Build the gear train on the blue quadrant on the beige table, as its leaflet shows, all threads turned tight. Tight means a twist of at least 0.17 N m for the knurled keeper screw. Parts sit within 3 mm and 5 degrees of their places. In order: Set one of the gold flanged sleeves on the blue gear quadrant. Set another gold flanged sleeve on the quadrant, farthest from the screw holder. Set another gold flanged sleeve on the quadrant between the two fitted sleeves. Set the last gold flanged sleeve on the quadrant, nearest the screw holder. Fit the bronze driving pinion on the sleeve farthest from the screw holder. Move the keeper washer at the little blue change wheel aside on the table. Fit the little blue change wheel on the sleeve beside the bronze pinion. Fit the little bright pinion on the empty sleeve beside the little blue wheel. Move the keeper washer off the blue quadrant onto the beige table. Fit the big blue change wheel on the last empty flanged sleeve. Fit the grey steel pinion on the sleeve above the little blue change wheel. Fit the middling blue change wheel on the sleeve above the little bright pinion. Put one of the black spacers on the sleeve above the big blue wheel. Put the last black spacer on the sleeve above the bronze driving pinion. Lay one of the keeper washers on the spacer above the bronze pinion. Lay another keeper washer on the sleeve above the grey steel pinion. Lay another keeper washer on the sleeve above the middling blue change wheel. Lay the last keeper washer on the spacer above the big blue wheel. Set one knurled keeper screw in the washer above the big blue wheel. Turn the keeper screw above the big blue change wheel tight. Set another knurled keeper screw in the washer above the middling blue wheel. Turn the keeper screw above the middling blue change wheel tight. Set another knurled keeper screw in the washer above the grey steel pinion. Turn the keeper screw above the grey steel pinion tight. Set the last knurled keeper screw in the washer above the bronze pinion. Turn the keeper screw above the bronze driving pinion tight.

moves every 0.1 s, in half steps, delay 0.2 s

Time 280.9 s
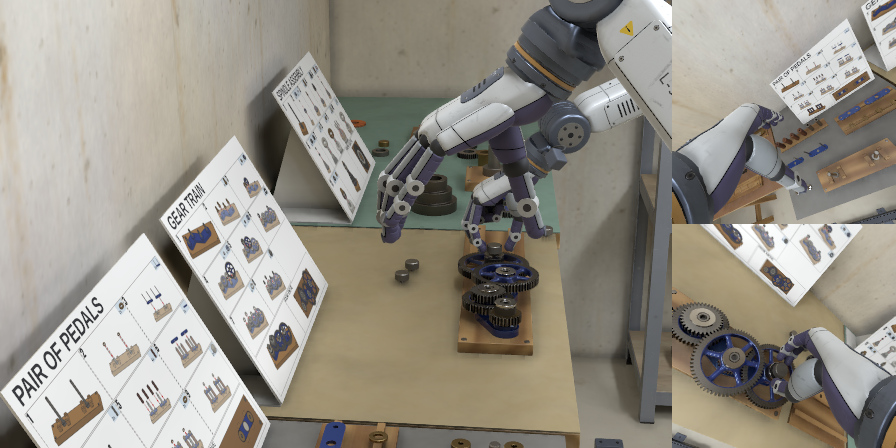C520 R560671676501600500400501505028t515525624i524568625m506569625r490540565l478540558e659589677 L525588467500600500599500487096t515512623i521394624m504394625r487393622l472396602e585588407

R500500500500434500500
R499502498500430500500
R499500498500414500500
R499500498498396501500
R498500501498384501500
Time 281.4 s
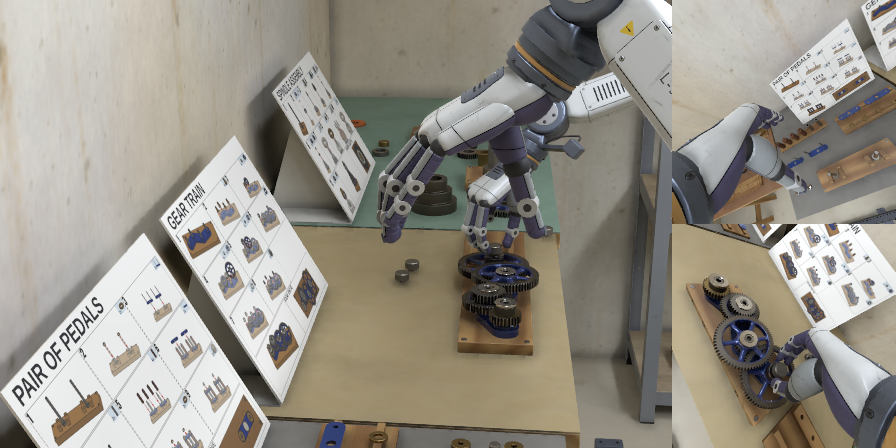C520 R560671676501600501413501451028t515525624i524568625m506569625r490540566l478540559e655592678 L525588468500600500599500487096t515512623i521394624m504394625r487393622l472396602e585588407

R498502501498380501500
R500502500500378500500
R500502500500378500500e394518497
R500502500502378499500
R500500500502378499500
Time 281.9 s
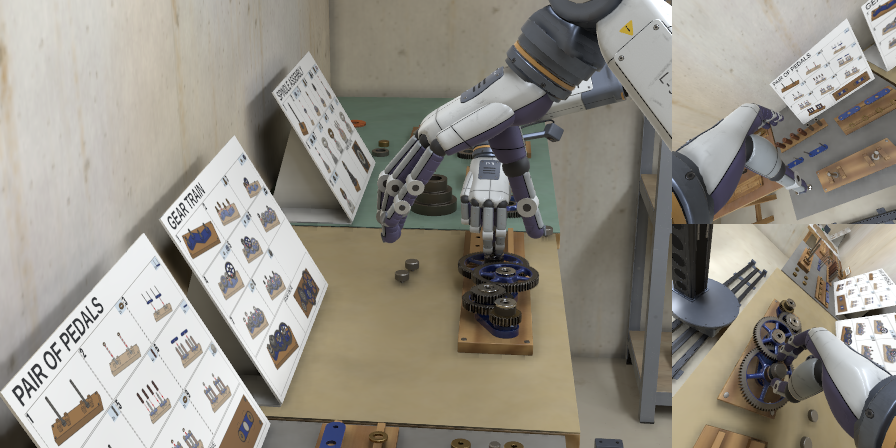C520 R560671676499600499491499400028t515525624i524568625m506569625r490540566l478540559e634598680 L525588468500600500599500487096t515512623i521394624m504394625r487393622l472396602e585588407

R500502500504378499500
R501502502504378499500e439502486
R501502502502378499500
R501500502502382499500
R500500500502420499500
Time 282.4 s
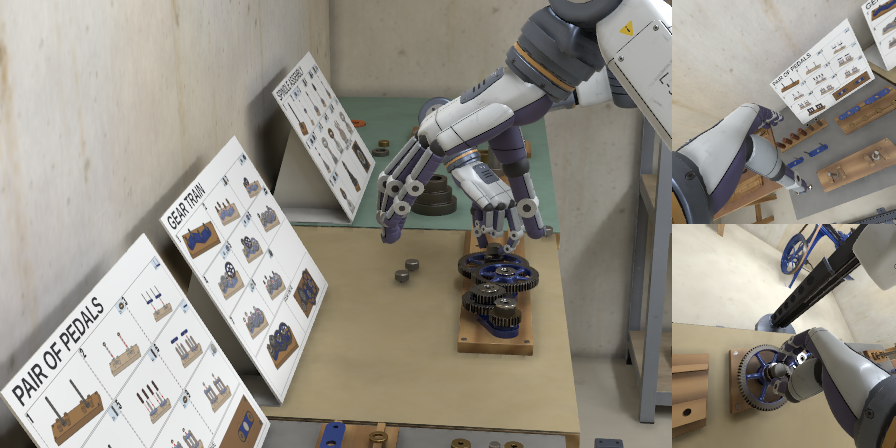C520 R560671676499600499580500441028t515525624i524568625m506569625r490540566l478540559e614601678 L525588468500600500599500487096t515512623i521394624m504394625r487393622l472396602e585588406

R498500501502464499500
hold
hold
hold
Rt500509500i500491500m500491500
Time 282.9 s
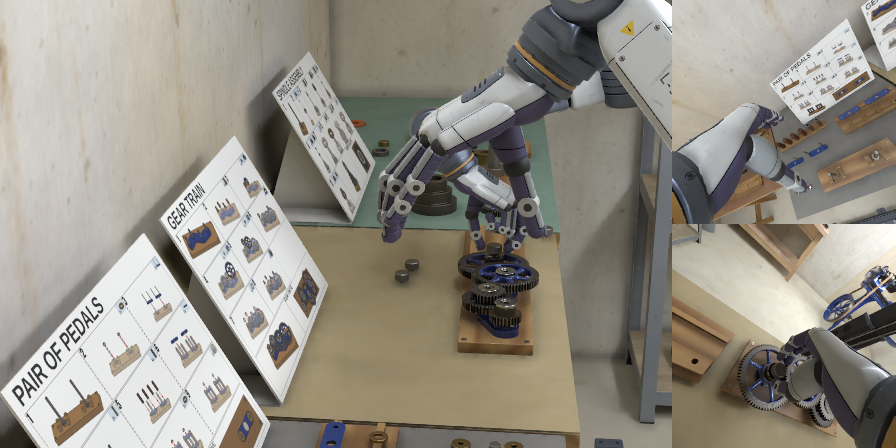C520 R560671676500600499599500483028t515525624i524568625m506569625r490540566l478540559e610601677 L525588468500600500599500487096t515512623i521394624m504394625r487393622l472396602e585588407

Rt500503500i500499500m500499500
Ri500498500m500498500
Rt500501500i500499500
Rt501505499i500496500m500496500r500500499
Rt501510498i499495499m500495499r500500497l501500498
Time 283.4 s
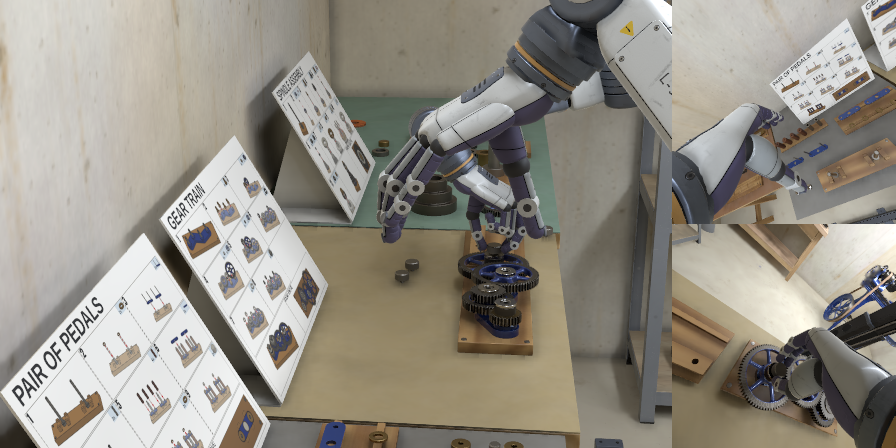C520 R559671676500600500598500483022t515528624i524565625m506565625r490540566l478540559e610601677 L525588468500600500599500487096t515512623i521394624m504394625r487393622l472396602e585588407

hold
Ri499496499r500500497l501500497
R502500499500520500500t501510498i499495499m500496499r500500497
R502500499500562500500l500500498
R502500499500602500500t501510497i500494498r500500497l500500498e517498506
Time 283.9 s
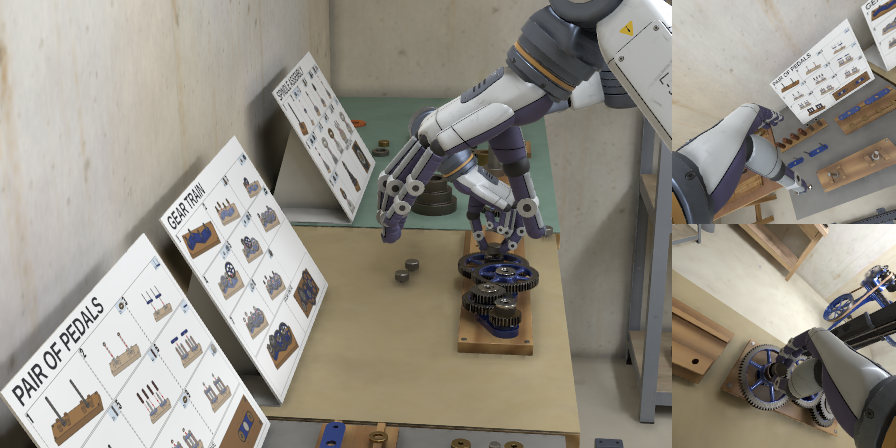C520 R559671676500600500598500482018t515530624i523563625m506563625r491540562l479540556e610601677 L525588468500600500599500487096t515512623i521394624m504394625r487393622l472396602e585588407

R502500499500618500500t501511497m500496498l500500498
R502500499500620500500t501512497r499500497l500501498
R502500499500620500500l500501498
R502500499500622500500t503511497r500501498l500501498
R502500499498622501500
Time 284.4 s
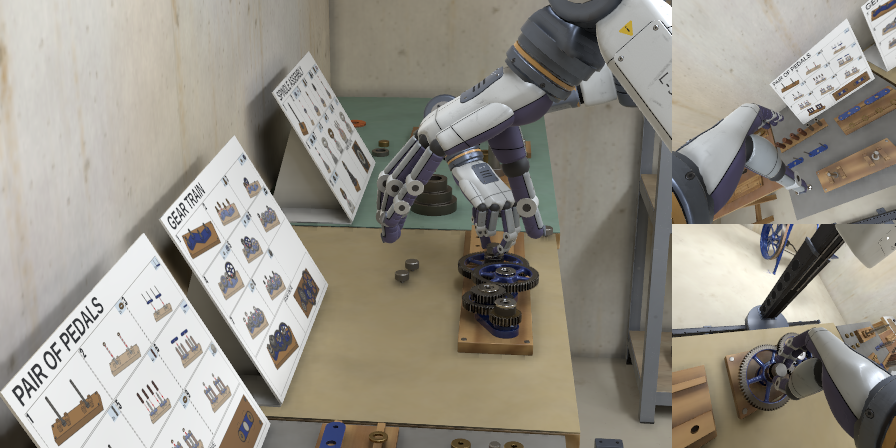C520 R560671677500600500551500414017t513530624i524562625m506562625r490540558l479540553e617601678 L525588468500600500599500487096t515512623i521394624m504394625r487393622l472396602e585588407

R502498499499620503500
R502498499501622502500t504512497r499501499l500501499
R501498497500622500500
R501498497500620500500
R501498497501608502500t504511497i498495499m499495498r500502499
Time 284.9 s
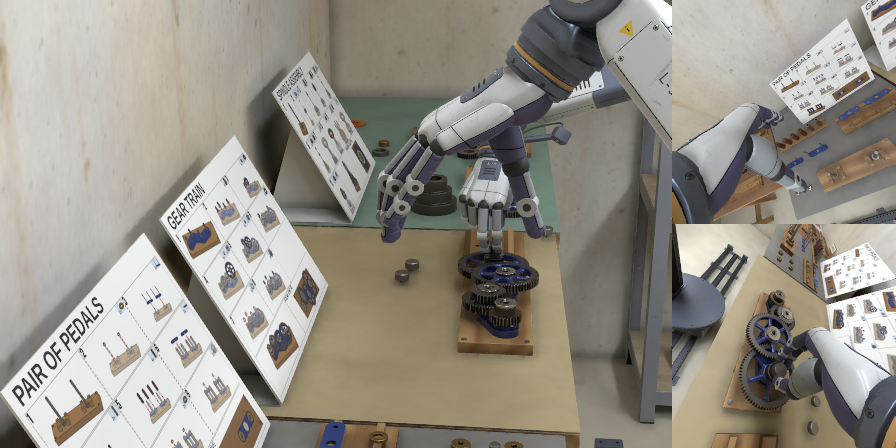C520 R559671677501600501453501412017t514530624i524562625m506562625r490541556l478542551e639597680 L525588468500600500599500487096t515512623i521394624m504394625r487393622l472396602e585588407

R501498497501590502500
R501498497501574502500
R501498497501566502500
R501498497501562502500
R501498497501558502500
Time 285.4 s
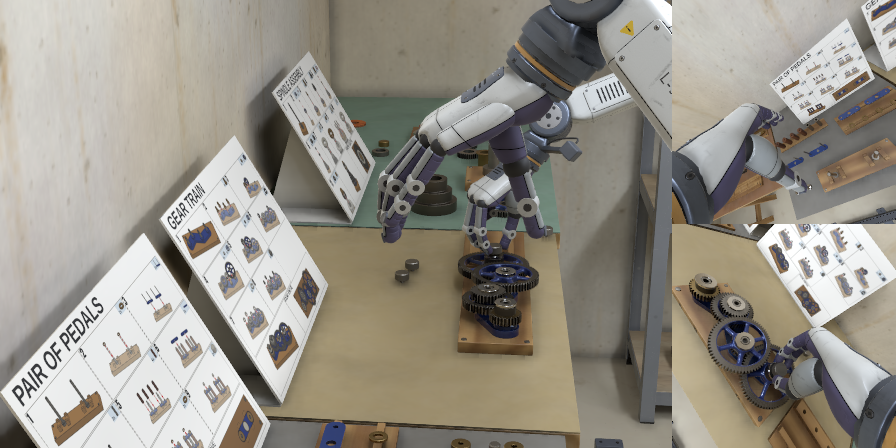C520 R560671677501600500404501472017t515530624i524563625m506562625r490543555l478542551e655591678 L525588468500600500599500487096t515512623i521394624m504394625r487393622l472396602e585588407

R500498496500556500500
R500498496502556499500
R499498496502558499500
R499498496503568501500
R499498498503578501500
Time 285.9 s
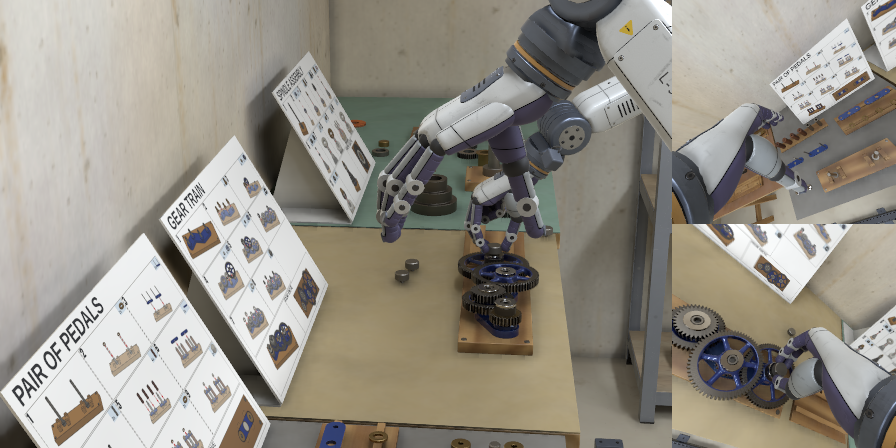C520 R560671677501600499402501521017t515531624i523563626m505563625r490543555l478542551e658587677 L525588468500600500599500487096t515512623i521394624m504394625r487393622l472396602e585588407

R499498498503588501500
R499498498502602499500
R497500499502614499500
R497500499502622499500
R497500499502622499500
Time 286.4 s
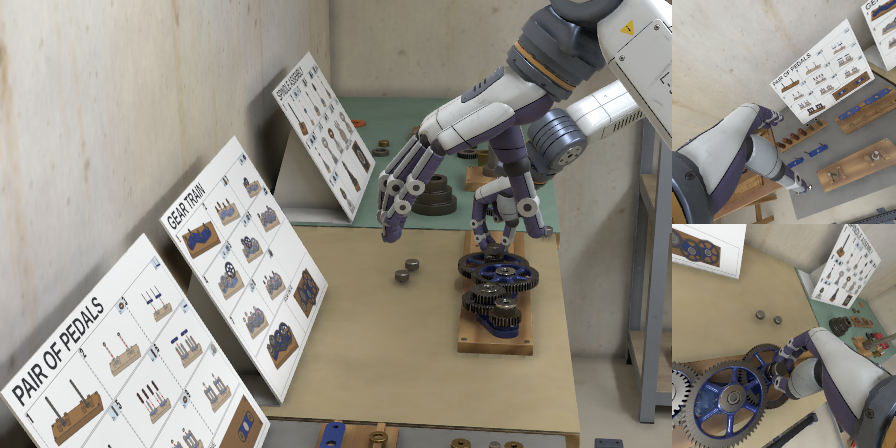C520 R560671677500600499441501581017t515531624i524563626m505562625r490543555l478542551e652592679 L525588468500600500599500487096t515512623i521394624m504394625r487393622l472396602e585588407

R497500499501622497500
R500500500501604497500e411530495
R499500498501562497500
hold
Rt502509498m501496499
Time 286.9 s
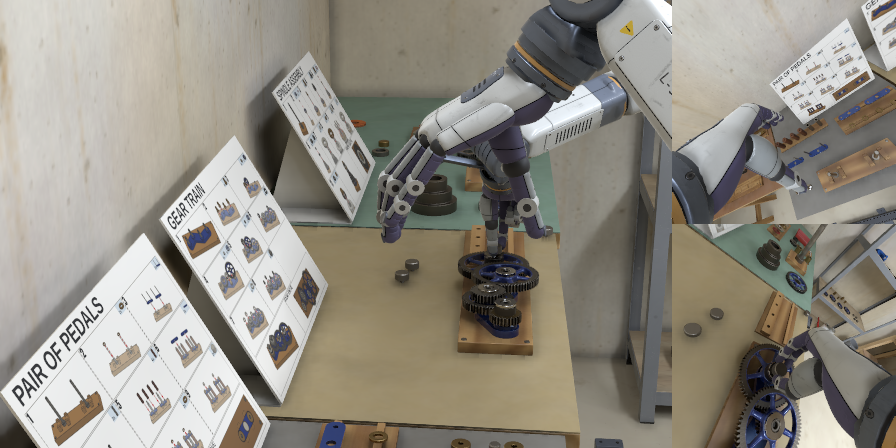C520 R560671676499600500531500595017t515530624i523563626m505562625r490543555l478542551e628602680 L525588468500600500599500487096t515512623i521394624m504394625r487393622l472396602e585588407

Rt501507498i499495498m501497499
Rt501506499i499496499m500498500
Rt500503500i500498500m500499500
R500500500500494500500t500499500i500501500m499500500
R500500500500462500500t500497500i500502500m500502500
R500500500500422500500t500496500i500504500m500504500
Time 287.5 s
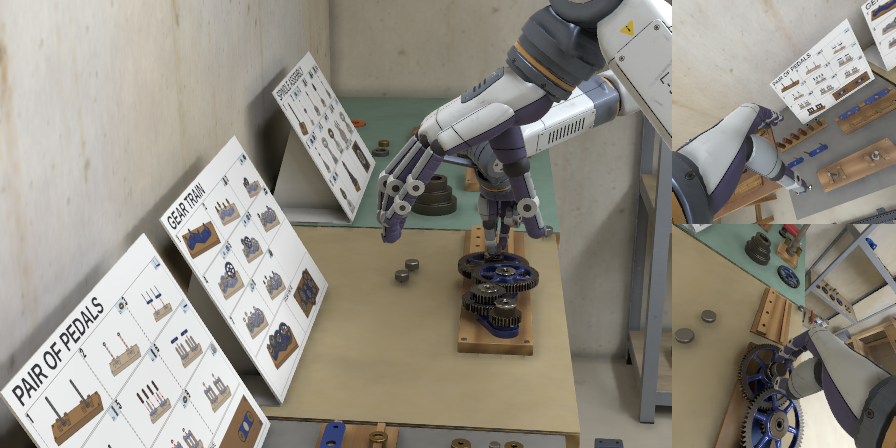C520 R560671676500600500535500594018t515530624i524564626m506563625r490543555l478542551e626602680 L525588468500600500599500487096t515512623i521394624m504394625r487393622l472396602e585588406

R501498502500392500500
R503498501500382500500
R502498499500380500500i500502500m500502500r500498504l501498503
R502498499498380501500t500499500r500499503l500499503
R500498500499390503500r500498506l500498505e582464484
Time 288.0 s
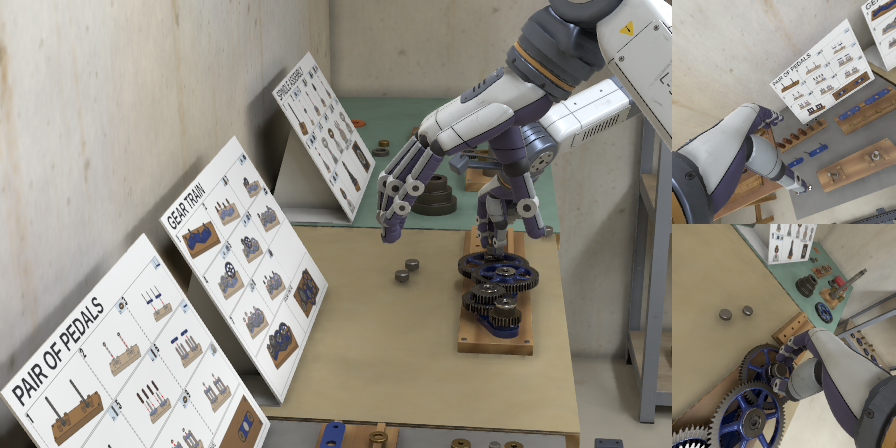C520 R559671677501600500472500596026t515526624i524568626m506567625r490543555l478542551e641597680 L525588467500600500599500487096t515512623i521394624m504394625r487393622l472396602e585588406

R501498502499404503500r500499504
R500498500499414503500
R501498502498424501500r500500502l501500502
R499498503499436503500r500500502
R499500503501442502500r500500502l501500502
